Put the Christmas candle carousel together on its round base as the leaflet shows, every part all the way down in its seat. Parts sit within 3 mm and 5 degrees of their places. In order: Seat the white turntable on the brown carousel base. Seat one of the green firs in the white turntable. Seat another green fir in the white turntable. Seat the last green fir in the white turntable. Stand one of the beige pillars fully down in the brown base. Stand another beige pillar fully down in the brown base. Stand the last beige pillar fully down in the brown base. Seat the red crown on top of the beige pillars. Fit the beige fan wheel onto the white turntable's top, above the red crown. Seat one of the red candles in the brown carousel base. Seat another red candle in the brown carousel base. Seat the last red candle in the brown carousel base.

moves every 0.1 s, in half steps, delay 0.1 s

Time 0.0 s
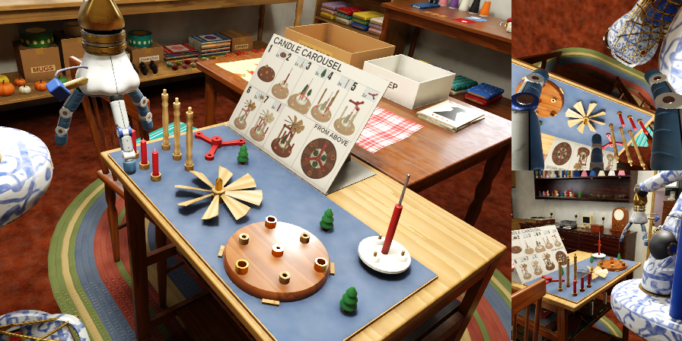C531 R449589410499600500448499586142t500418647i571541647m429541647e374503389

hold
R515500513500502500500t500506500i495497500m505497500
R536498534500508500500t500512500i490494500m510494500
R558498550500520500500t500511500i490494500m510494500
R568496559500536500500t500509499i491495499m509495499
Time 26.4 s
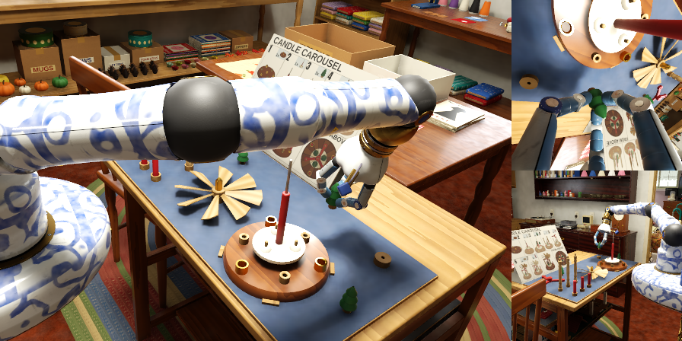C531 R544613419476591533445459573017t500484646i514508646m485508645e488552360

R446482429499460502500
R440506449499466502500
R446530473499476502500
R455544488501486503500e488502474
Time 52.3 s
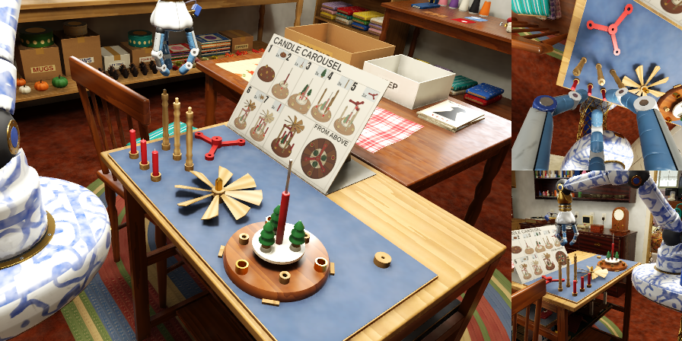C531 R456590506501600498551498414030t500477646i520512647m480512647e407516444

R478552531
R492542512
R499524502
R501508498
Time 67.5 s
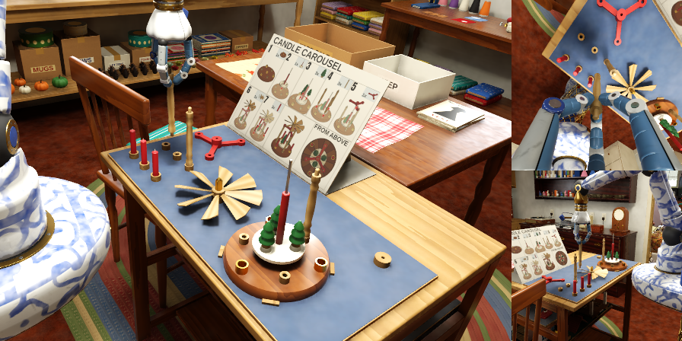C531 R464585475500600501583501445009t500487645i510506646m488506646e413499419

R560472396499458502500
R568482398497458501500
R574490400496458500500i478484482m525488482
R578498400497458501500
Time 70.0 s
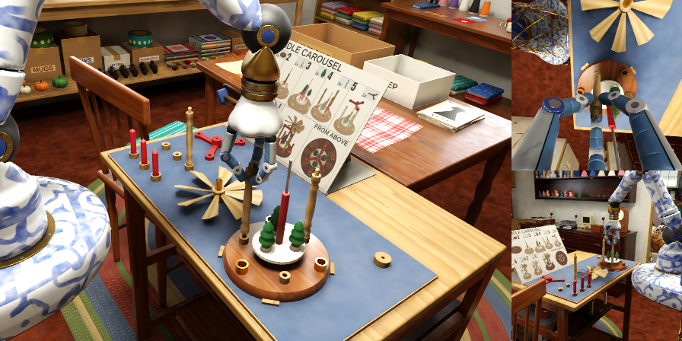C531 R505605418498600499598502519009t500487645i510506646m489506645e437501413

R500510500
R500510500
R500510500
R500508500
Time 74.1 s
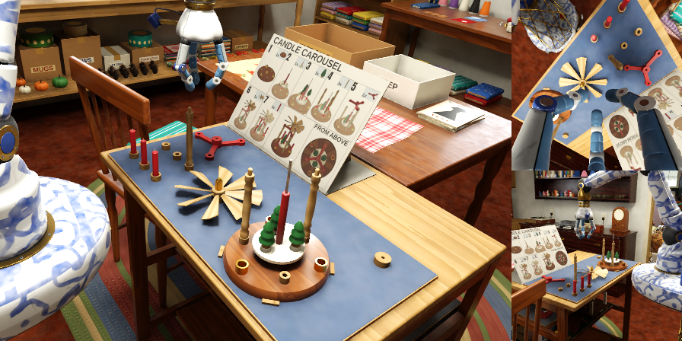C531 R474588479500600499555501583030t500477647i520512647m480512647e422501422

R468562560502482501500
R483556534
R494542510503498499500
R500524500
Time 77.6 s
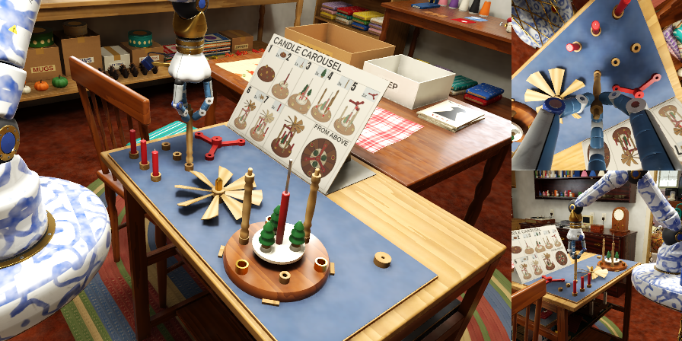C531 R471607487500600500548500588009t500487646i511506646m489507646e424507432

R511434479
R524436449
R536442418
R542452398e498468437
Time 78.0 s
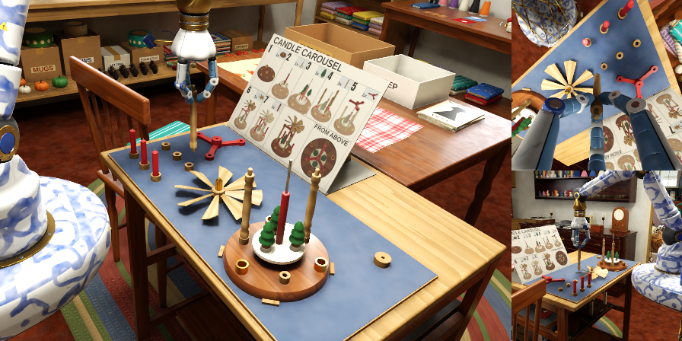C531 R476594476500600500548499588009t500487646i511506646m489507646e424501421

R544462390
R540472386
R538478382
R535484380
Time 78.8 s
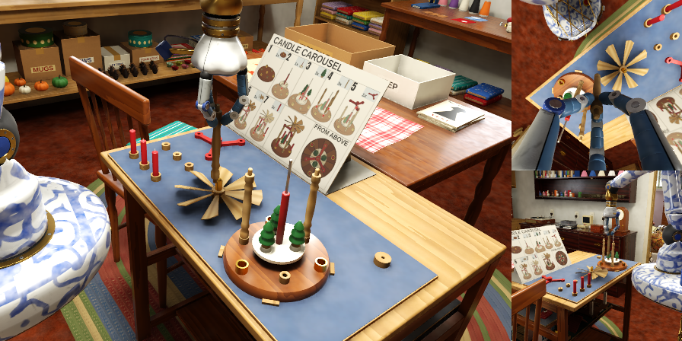C531 R491585425500600501548499588009t500487646i511506646m489507646e422493394

R549504387
R564508394
R578516405
R594528425e580530561
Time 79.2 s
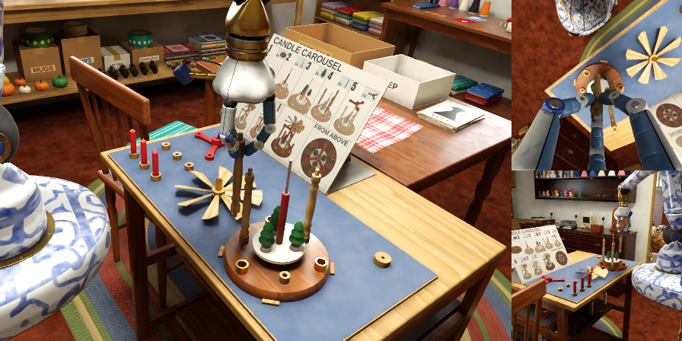C531 R504587402500600500548500588009t500487646i511506646m489507646e429494396

R601538443
R585550464
R561560480498500499500
R531554492
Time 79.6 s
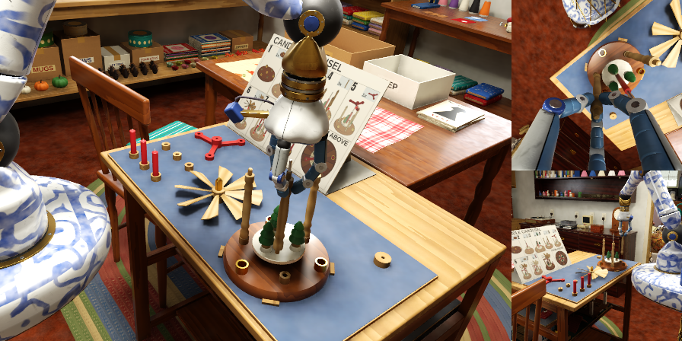C531 R522597393499600499548501588009t500487646i511506646m489507646e448503406

R512544500
R502524501
R500508500
hold
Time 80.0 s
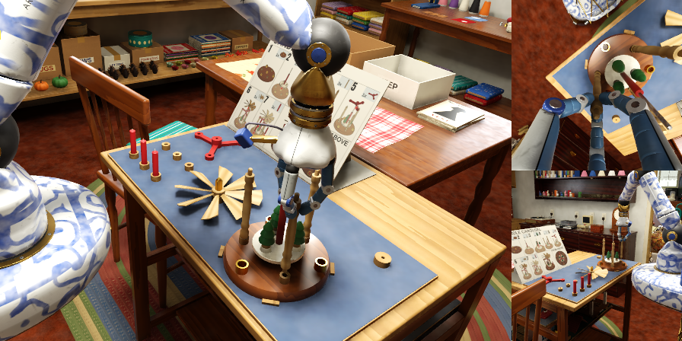C531 R523603393500600499548501588009t500487646i511506646m489507646e451505407

hold
R502502501
R502506501
R503508499
R501510498
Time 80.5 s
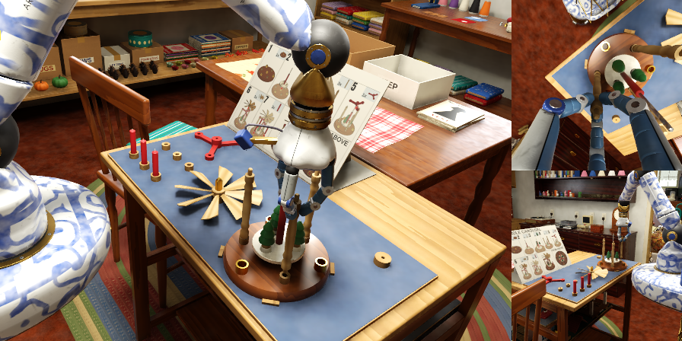C531 R523603393500600499548501588009t500487646i511506646m489507646e452506407

R500510500
R500510500
R500510500
R500512500
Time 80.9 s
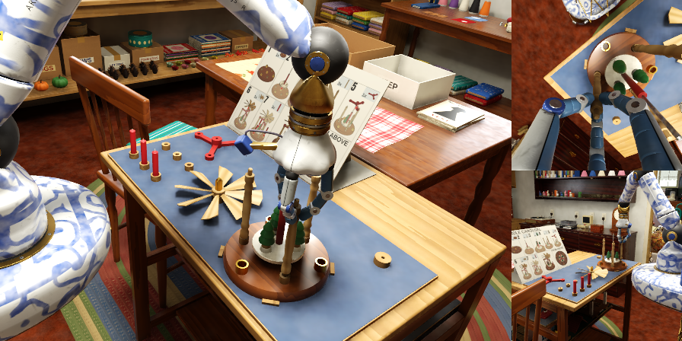C531 R523606393500600499548501588009t500487646i511506646m489507646e452506408

R500512500
R500510500
R499508502i474488482m522484483
R500500500
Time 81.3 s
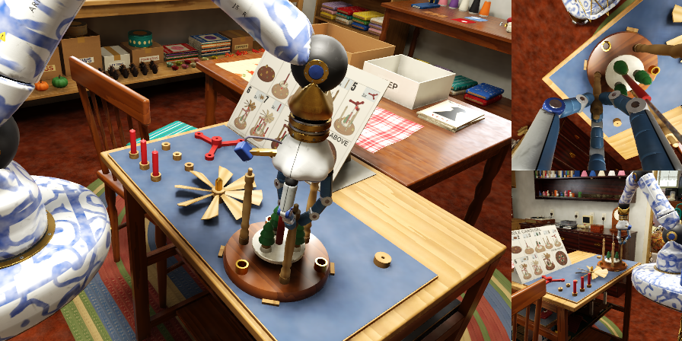C531 R523608393500600499548501588009t500487646i511506646m489507646e453507408

hold
R500500500
hold
hold
hold
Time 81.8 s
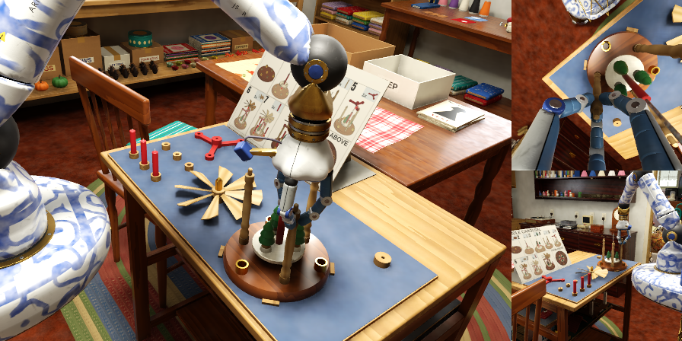C531 R523608393500600499548501588012t500486646i512507646m488507646e453507408

Ri476488483m522485484
Rt500509495i488494493m511493493
Rt500499500i499500500m501500500
Ri501500500m499500500
Rt500499500i501501500m499500500
Rt500499500i501501500m499501500
Rt500497500i502502500m498501500
Rt500493500i506504500m494503500
Rt500494500
Ri504502500
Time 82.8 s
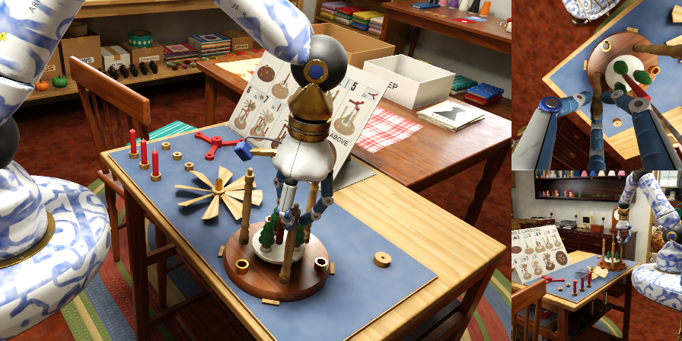C531 R523608393500600499548501588024t500479646i517510646m483510646e453507408

hold
hold
R500496500t500499500i501501500m499501500
R500476500t500493500i506504500m494504500
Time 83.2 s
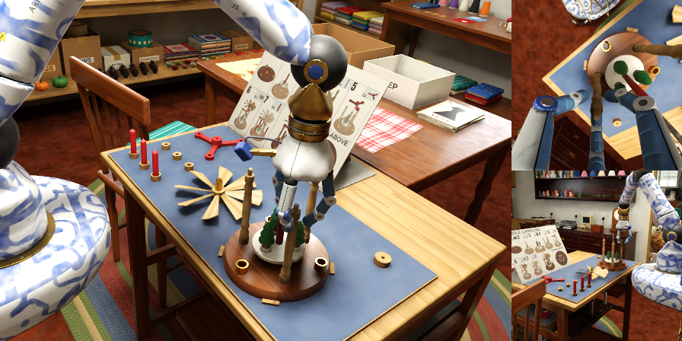C531 R523607393500600499548501588028t500478646i519511646m481511646e453507408

R500454500
R499440502
R497434505
R486428522
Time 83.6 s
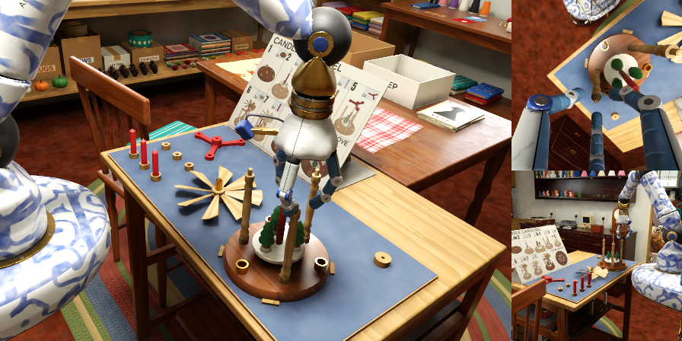C531 R523595393500600499548501588041t500471646i524514646m475514646e448503405

R471426545
R461438575500502500500
R456460598500504500500
R456488612501506503500
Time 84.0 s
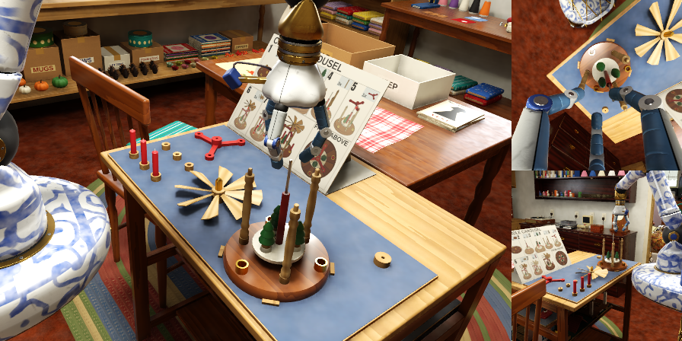C531 R516582409501600499549501587041t500471646i525515646m475514646e437498404

R460512617501508503500e478504534
R465526618502508501500e486510544
R464536619502508501500
R466540616503510499500
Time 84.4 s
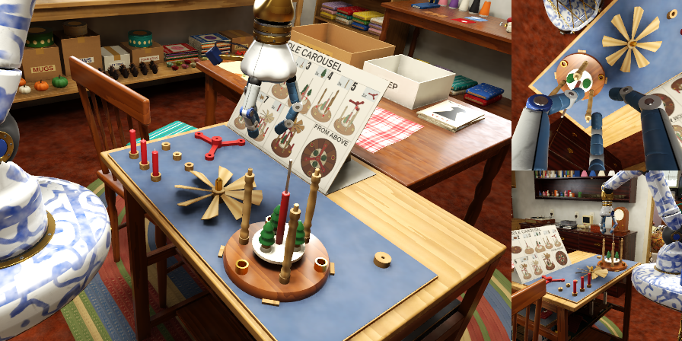C531 R508587434500600499555501584041t500471646i525515646m475514646e434500413

R467544614503510499500
R468546613502510501500
R468550613502510501500
R469552611503508499500
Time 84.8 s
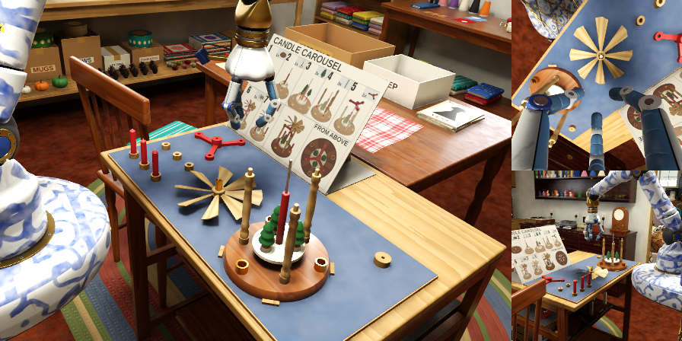C531 R501597459499600499561501579041t500471646i525515646m475514646e433506425

R468552613503508499500e496542566
R468552613503510499500e495550568
R469554611503510499500e497554564
R470556609503510499500
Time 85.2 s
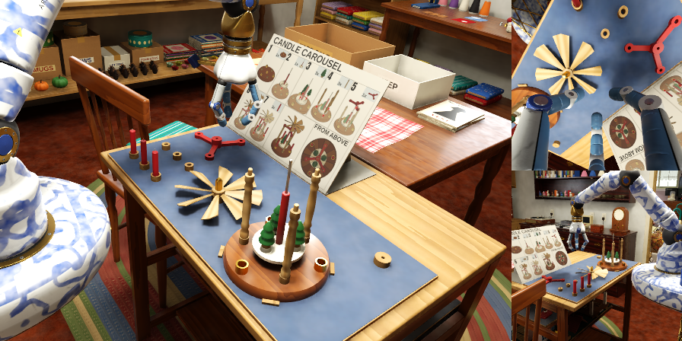C531 R494609484499600499567501575041t500471646i525515646m475514646e433517440

R470556609503510499500
R470558609503508499500
R472560603503506499500
R476560596503504499500
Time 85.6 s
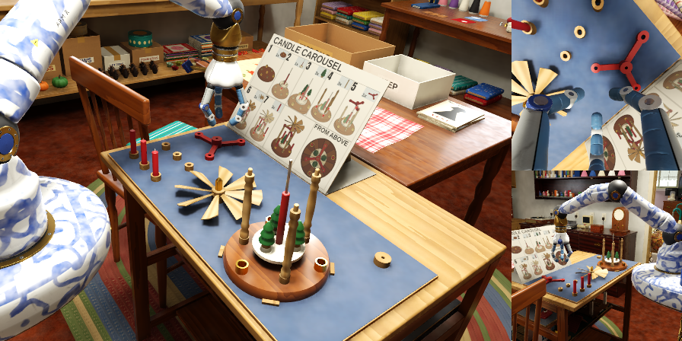C531 R487621508500600499571501570041t500471646i525515646m475514646e434533453

R479556581503502499500
R488550552
R497540524
R502520508
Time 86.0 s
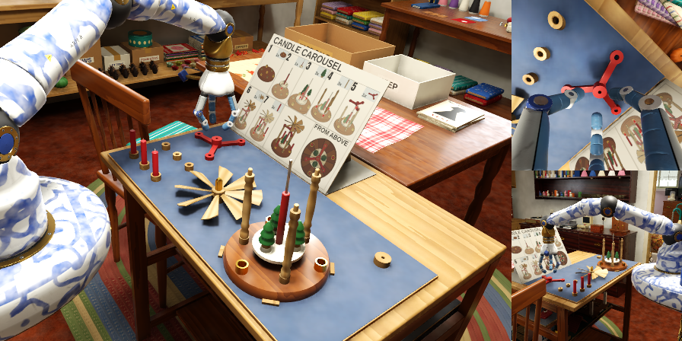C531 R484632520500600499572501570041t500471646i525515646m475514646e436547459

R502506501
hold
hold
hold
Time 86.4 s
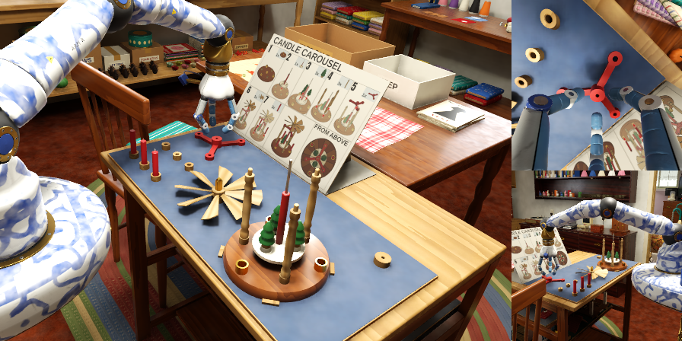C531 R484633520500600500572500570041t500471646i525515646m475514646e436547459

hold
R507520497500502500500
R512538496
R508542498
R503534499
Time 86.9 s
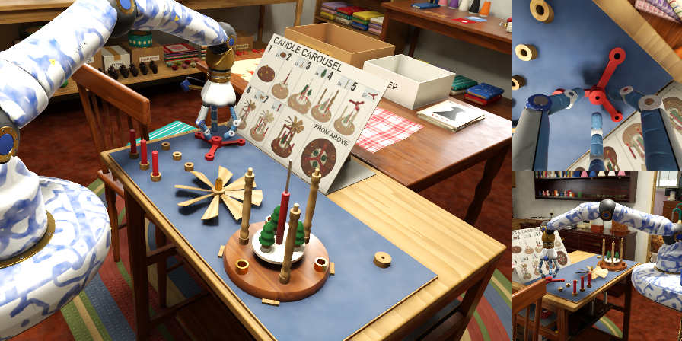C531 R486639520500600500572500569041t500471646i525515646m475514646e438550460

R500518500
hold
hold
Rt500501500i498498500m502499500
Rt500507500i493496500m507496500
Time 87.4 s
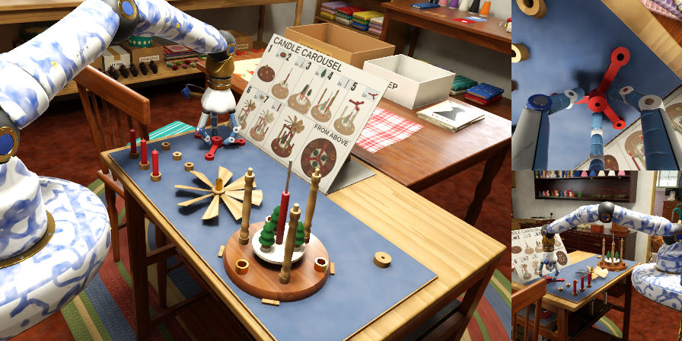C531 R486642520500600500572500569041t500471646i524514646m475514646e438552460

Rt500511500i491494500m509494500
Rt500501500i497498499m503498499
Rt500508497i488493495m512493495
Rt500514493i480489489m520489489
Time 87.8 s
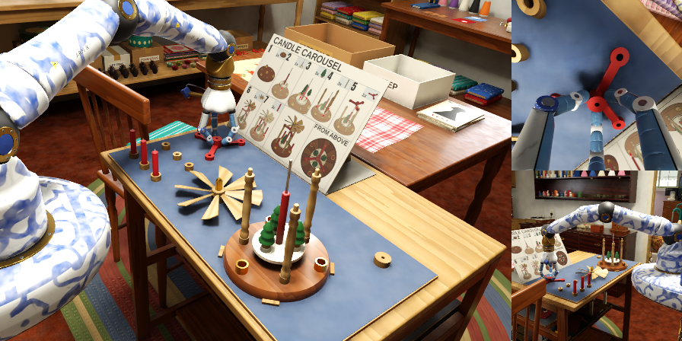C531 R486642520500600500572500569027t500478646i518510646m481510646e438552460

Rt500520491i475486485m525486485
Rt500519491
hold
hold
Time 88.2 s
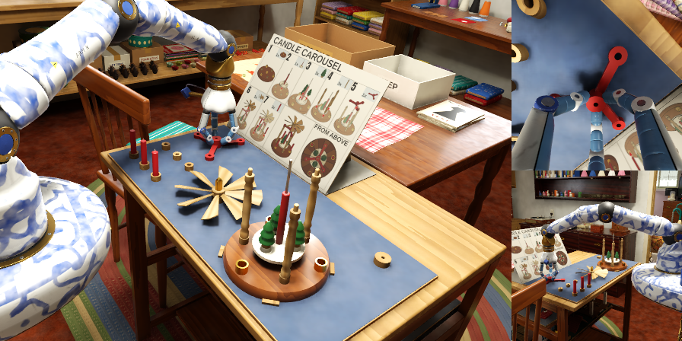C531 R486642520500600500572500569021t500480645i516509645m484509645e438552460

R503474492
R506448483e489460488
R515430455e486434477
R526424426500498500500e488416464
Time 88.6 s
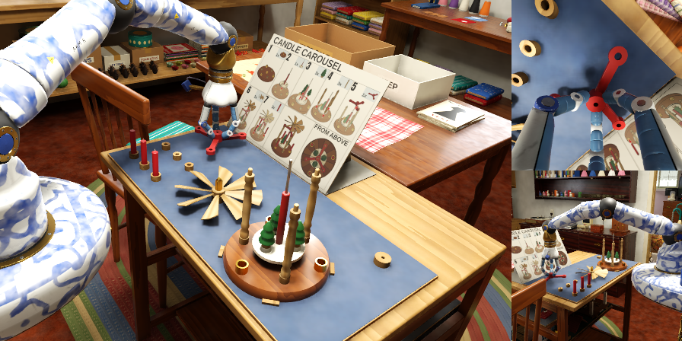C531 R488633515500600500572500569021t500480645i516509645m484509645e436543457

R531420408500494500500
R532420402497492501500
R533422400497490501500
R537424398497490501500
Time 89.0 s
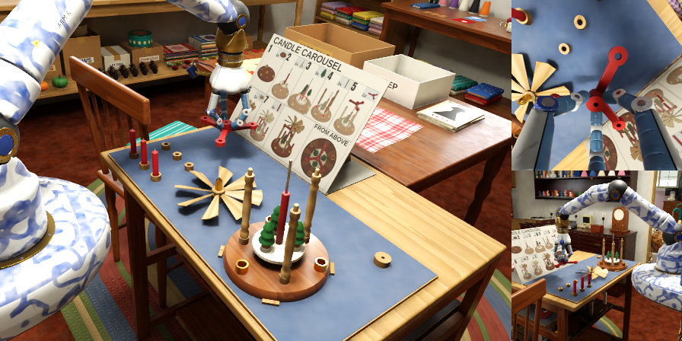C531 R495613492500600501568499574021t500480645i516509645m484509645e435524446

R535424397497490501500
R535426397497490501500
R536426395496490500500e500452445
R536426395494490501500e500460448
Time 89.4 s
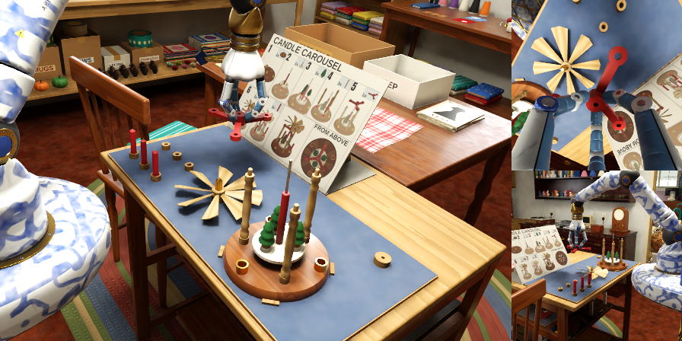C531 R502599472500600501563499578021t500480645i516509645m484509645e435511432

R535428397496490502500e504464446
R538430393497490501500e505468444
R536432392497490501500e504472446
R539432392497490501500e506478449
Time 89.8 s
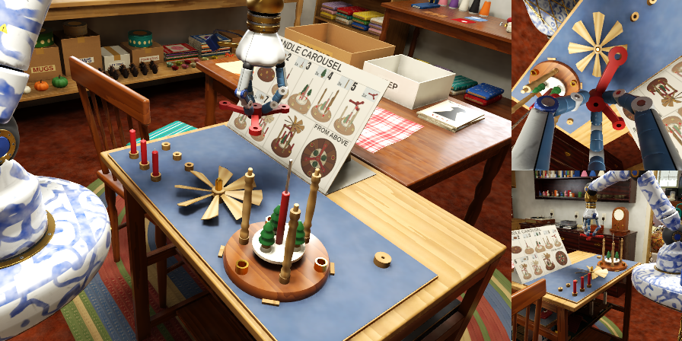C531 R509584449500600500557500582021t500480645i516509645m484509645e436503419

R540436390497490501500e509482456
R538444389497490501500
R538466389497492501500
R538492393497494501500
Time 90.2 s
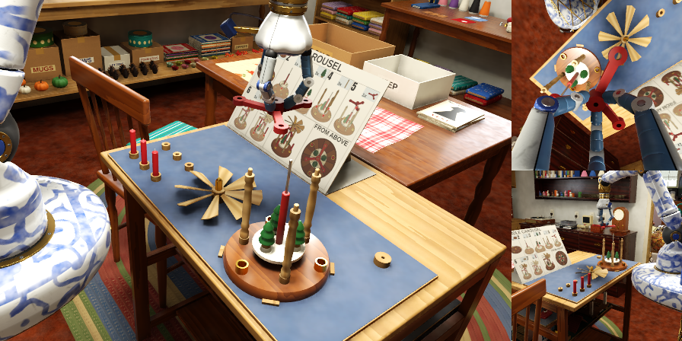C531 R516573425499600499551501586021t500480645i516509645m484509645e438500410

R530520412
R521542438
R512548467
R505542489
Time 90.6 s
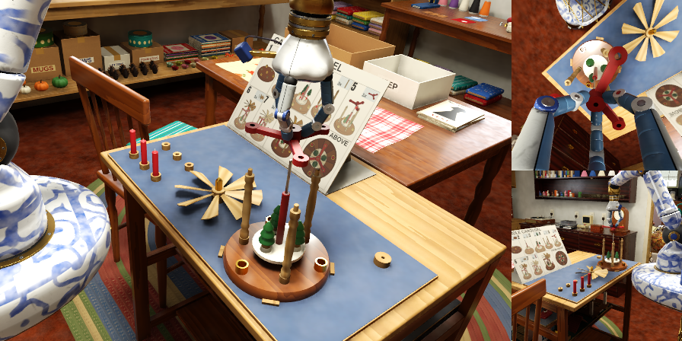C531 R521581411499600499550502587021t500480645i516509645m484509645e443501408

R501524498
hold
hold
hold
R499500502500498500500
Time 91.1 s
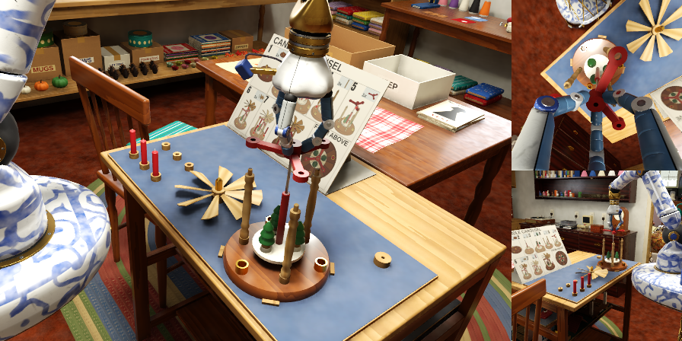C531 R521584411499600498550502587021t500480645i516509645m484509645e443501408

R497504501
R498508499
R500510500
R500510500
